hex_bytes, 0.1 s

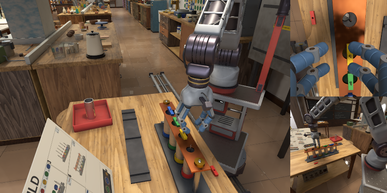R 149 391 505, 0 100 0, -99 0 -14, 29, tips 19 -22 146, 18 22 147, -18 22 146, -18 -23 147. Base. Camera 572, -1 48 88, 100 2 0

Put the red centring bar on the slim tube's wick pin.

8817378827FC8017EFC5A800800800800800800800800800800800800800800800
